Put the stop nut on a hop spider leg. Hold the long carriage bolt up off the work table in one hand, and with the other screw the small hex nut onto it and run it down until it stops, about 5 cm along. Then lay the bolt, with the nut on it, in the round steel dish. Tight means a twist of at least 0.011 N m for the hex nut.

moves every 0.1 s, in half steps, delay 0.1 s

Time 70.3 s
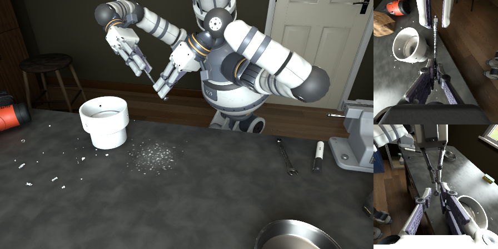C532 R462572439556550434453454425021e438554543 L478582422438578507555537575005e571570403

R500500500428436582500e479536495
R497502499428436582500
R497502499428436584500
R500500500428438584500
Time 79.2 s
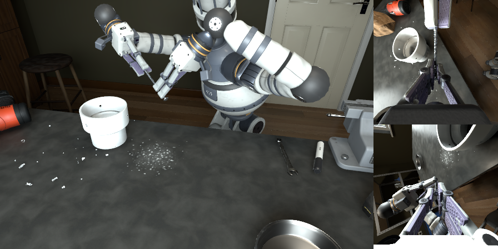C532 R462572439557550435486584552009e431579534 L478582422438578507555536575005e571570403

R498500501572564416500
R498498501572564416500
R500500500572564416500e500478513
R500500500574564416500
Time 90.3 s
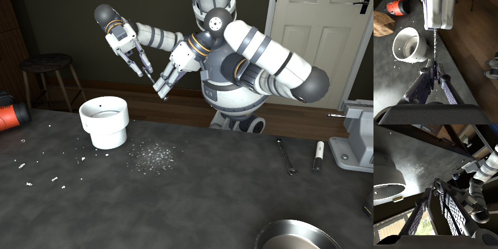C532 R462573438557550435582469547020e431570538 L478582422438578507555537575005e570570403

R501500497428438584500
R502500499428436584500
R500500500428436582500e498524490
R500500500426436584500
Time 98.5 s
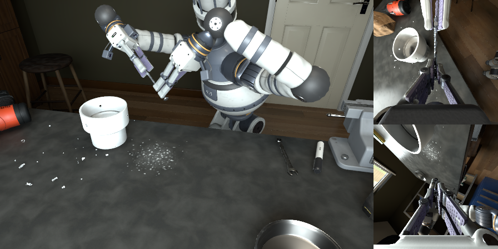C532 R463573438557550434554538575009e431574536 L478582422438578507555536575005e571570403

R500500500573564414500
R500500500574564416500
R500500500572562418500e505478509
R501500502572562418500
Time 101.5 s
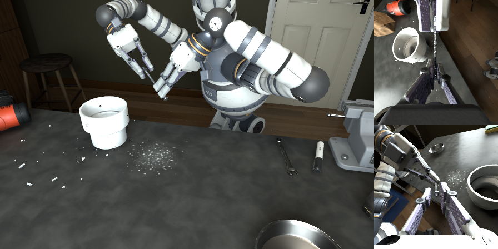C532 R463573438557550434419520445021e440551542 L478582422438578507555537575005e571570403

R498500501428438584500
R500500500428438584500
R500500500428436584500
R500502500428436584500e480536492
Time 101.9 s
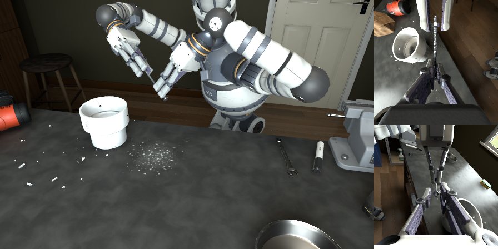C532 R463573438556550434460447425021e436557542 L478582422438578507555537575005e571570403

R497502499428436582500
R497502499428436584500
R499500498428436584500
R502498499428436584500
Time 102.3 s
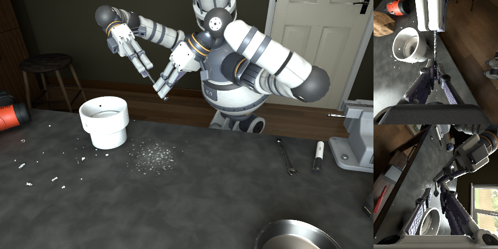C532 R463573438557550434522414454021e434562541 L478582422438578507555536575005e571570403

R500500500428436584500e490536489
R498500501426436584500
R499500498426436584500
R501498497428436584500
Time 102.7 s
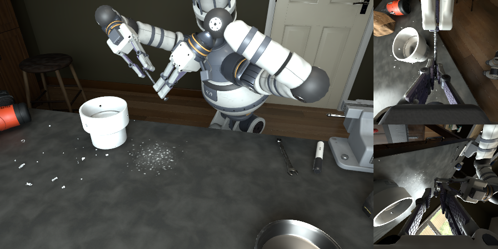C532 R463573438557550434579444526021e431570538 L478582422438578507555537575005e570570403

R501500497428438584500
R500500500428438584500e496528489 Le502500499
R500498500428436584500
R500498500428436584500
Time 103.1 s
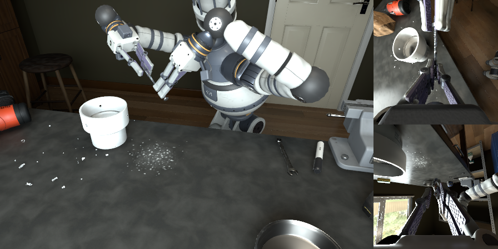C532 R463573438556550434568517571021e431575536 L478582422438578507555537575005e571570403

R502500499428436582500
R503500501426436584500e499526485
R502500499428436584500
R500500500428436584500
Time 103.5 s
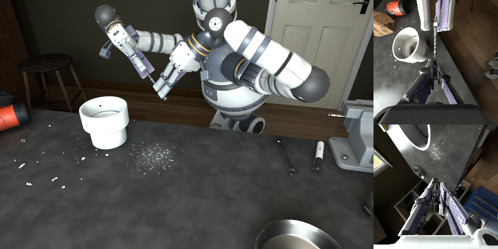C532 R463573438557550434507577564021e431579533 L478582422438578507555537575005e571570403

R500500500428438584480
R503500501428438584500e502520487
R503500501437444572500
R500500500483486519500
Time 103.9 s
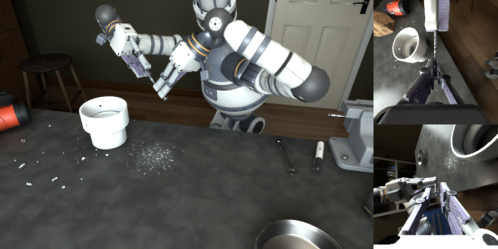C532 R463573438556550434447583518021e431582532 L478582422438578507555537575005e571570403

R499500498534530460500
R500500500564556425500e498484511
R499500498574564416500
R499500498574564416500e500484511
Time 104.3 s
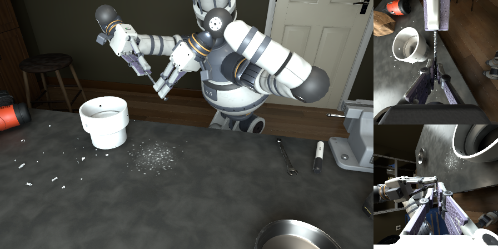C532 R463573438557550434469587539008e431580533 L478582422438578507555536575005e570570403

R498500501572564416500
R500502500572564416500
R500502500574564416500e500482511
R500500500574564416500
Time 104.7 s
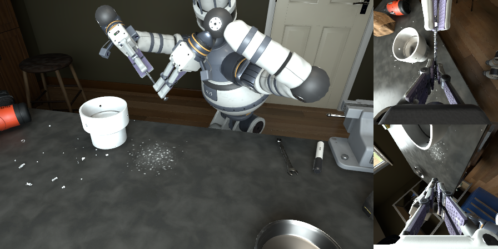C532 R463573438557549434539554574008e431576535 L478582422438578507555536575005e570570403

R500502500574564416500
R500500500574564416500
R500502500574564416500
R500502500574564416500e504476511
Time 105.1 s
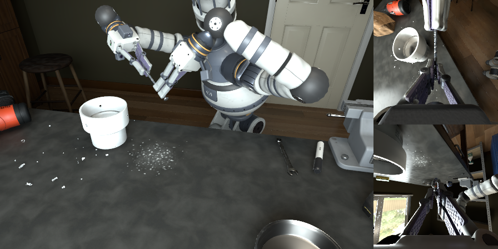C532 R463573438557550434581480555008e431571538 L478582422438578507555537575005e570570403

R500500500572562418500
R500500500572562416500
R502502499574564416500e508474510
R503500501572564416500
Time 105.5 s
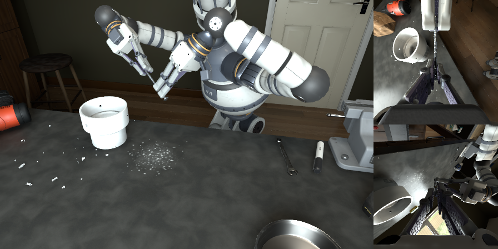C532 R463573438557549434562422495008e432566540 L478582422438578507555536575005e571570403

R503500501572564418500
R501500502572562416500
R500500500572562416500e513472506
R500500500572562418500
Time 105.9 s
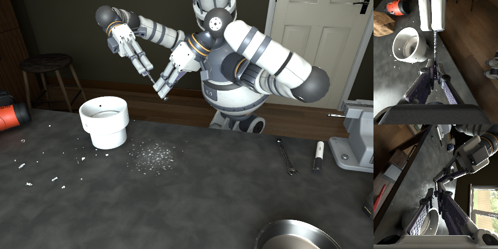C532 R463573438557549434497421438008e435560542 L478582422438578507555537575005e570570403

R502498499574564418500
R502498499574564418500e518470504
R502500499572564416500
R500500500572564416500
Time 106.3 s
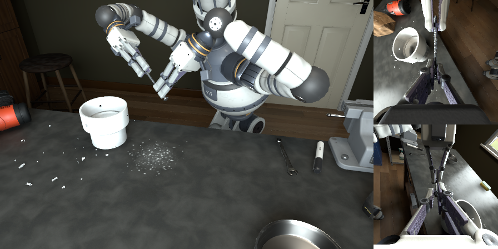C532 R463573438557550435434479427008e438554542 L478582422438578507555536575005e570570403

R500500500572564418512
R502498499574564418500
R501500497569560421500
R499500498545538449500e514486497
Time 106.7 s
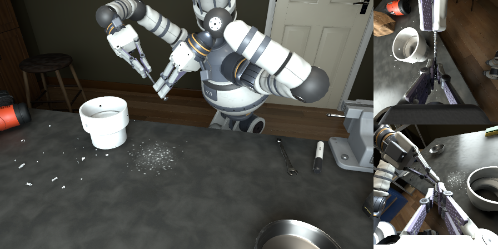C532 R463573438557549434420552470016e443547542 L478582422438578507555537575005e570570403

R498500501518516480500
hold
hold
hold
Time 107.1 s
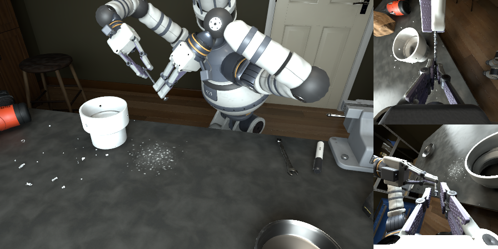C532 R463573438557550434427567488020e444547542 L478582422438578507555537575005e570570403

hold
hold
R502500499471474532500
R502500499445450565500
R500500500430438581500
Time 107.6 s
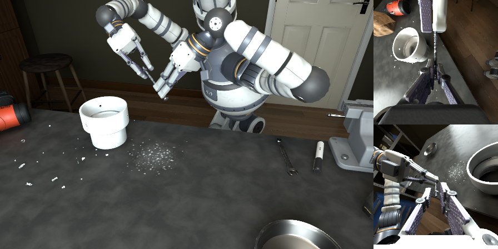C532 R464573438557550435419546464020e442549542 L478582422438578507555537575005e570570403

R498500501428438584500e475532503
R498500501428438584500
R498502501428436584500
R500500500428436582500
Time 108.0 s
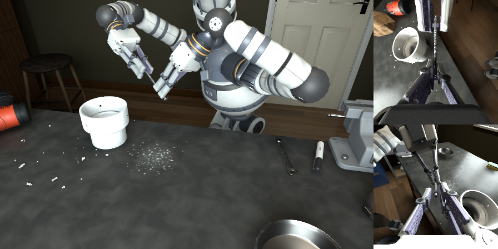C532 R463573438556550434433481428020e439553542 L478582422438578507555537575005e570570403

R500502500428436584500
R500500500428436584500e483534494
R500500500428436584500
R497500499428436584500
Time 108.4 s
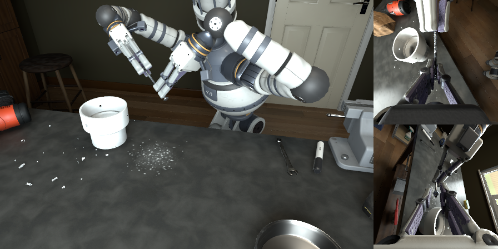C532 R463573438557550435504419442020e434561541 L478582422438578507555537575005e570570403

R497500499428436584500
R500500500428436582500e488534490
R500500500428436582500
R499500498428438584500
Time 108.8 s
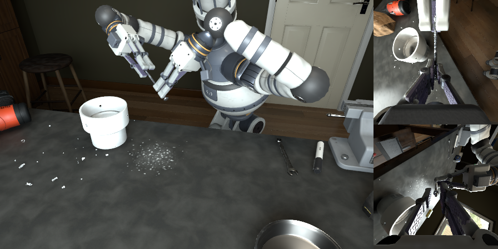C532 R463573438557550435567425501020e432567539 L478582422438578507555537575005e571570403

R499500498428438584500
R502500499428436584500e494532489
R500500500428436584500
R499500498428436584500
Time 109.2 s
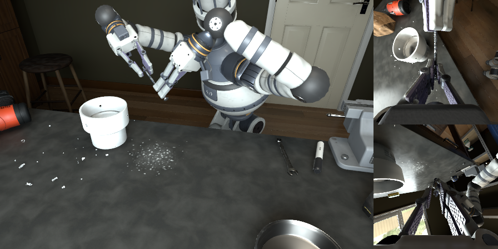C532 R463573438557550434581478554020e431571538 L478582422438578507555536575005e570570403

R502498499428438584500
R502500499428436584500e500526487
R502500499426436584500
R500500500426436584500
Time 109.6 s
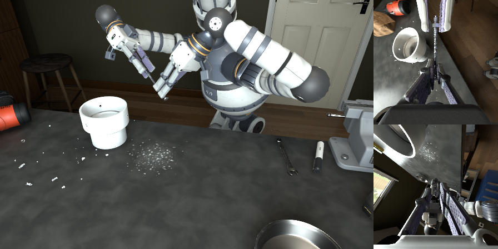C532 R463572438557550434533559573020e431577534 L478582422438578507555537575005e571569403

R500502500428438584500e500526487
R501500502428436584500
R502500499428436584480
R502498499428436584500
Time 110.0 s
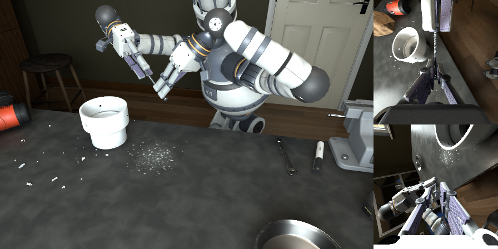C532 R463573438557550434463587533020e431581532 L478582422438578507555537575005e571570403

R500500500438444574500e503516490
R500500500483486519500
R500502500535532457500
R500498500564556425500e499488509
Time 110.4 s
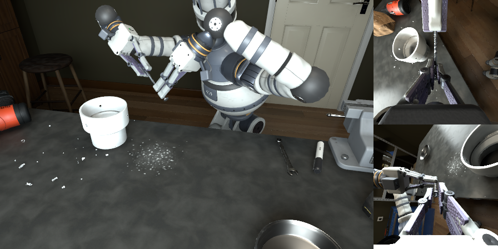C532 R463573438557550434446583516010e431582532 L478582422438578507555536575005e570570403

R500500500572562416500
R499500498572564416500
R500502500572564416500
R498500501574564416500e500478511
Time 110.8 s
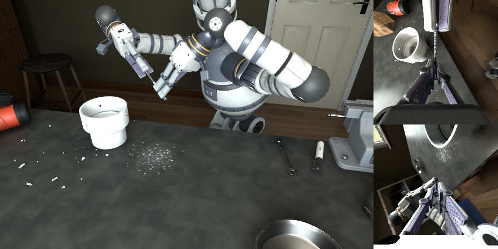C532 R463573438557549434514573567009e431578534 L478582422438578507555536575005e571570403

R500500500574562416500
R500500500572562418500
R500500500572564418500e502478510
R500500500574564416500
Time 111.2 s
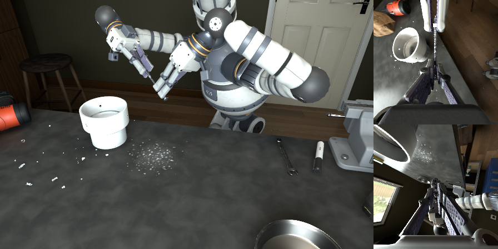C532 R463573438557550434572509569009e431574536 L478582422438578507555536575005e571570403

R500502500572562416500
R500500500572564416500
R501500502574564416500e505474513
R501500502574564416500
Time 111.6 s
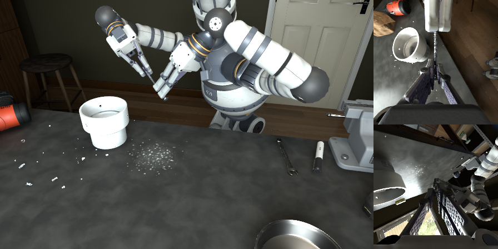C532 R463573438557550434579446528009e431570538 L478582422438578507555536575005e570570403

R500502500572562418500
R500500500572564418500
R500500500572564418500e509474507
R501500502572564416500
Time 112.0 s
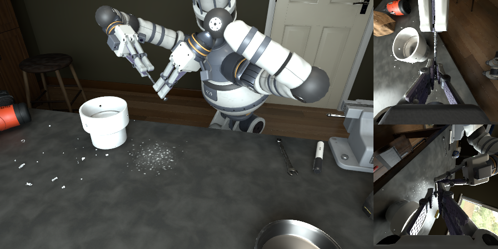C532 R463573438557550434525414456009e434563540 L478582422438578507555536575005e570570403

R500500500572564416500
R500500500574564416500
R502498499574564416500
R502498499572564416500e517470505
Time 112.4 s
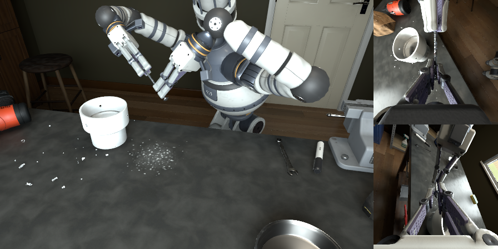C532 R463573438557550435454453424009e436557542 L478582422438578507555536575005e570570403

R500498500572564418500
R500500500572562418500
R500500500572564418511
R500500500572564416500e522472501
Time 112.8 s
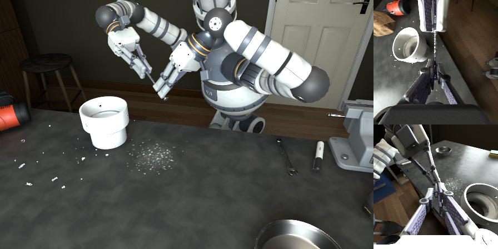C532 R463573438557549434418527449009e441551542 L478582422438578507555536575005e570570403

R500498500567560422500
R500500500545540449500
R500498500518516480500
hold
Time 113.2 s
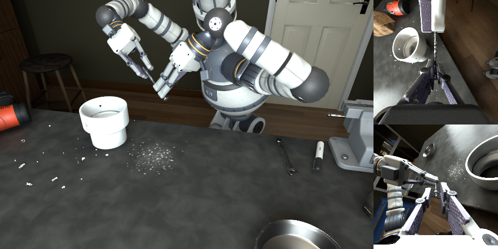C532 R463573438557550434427567488021e444547542 L478582422438578507555537575005e570570403

hold
hold
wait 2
R500502500472474534500
R502502499445450565500e479526501
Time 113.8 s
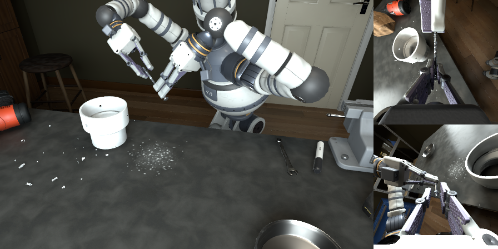C532 R463573438557550434426566486021e443548542 L478582422438578507555537575005e570570403

R500500500430438581500
R498500501428438584500
R498500501426436584500
R500502500428436584500e478534497
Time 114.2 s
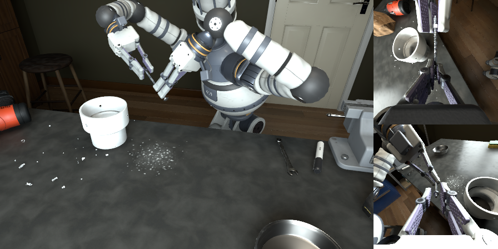C532 R463573438556550434424500435021e439553542 L478582422438578507555537575005e570570403

R498502501428436584500
R500500500430438581500
R500500500428436582500
R500500500428436584500
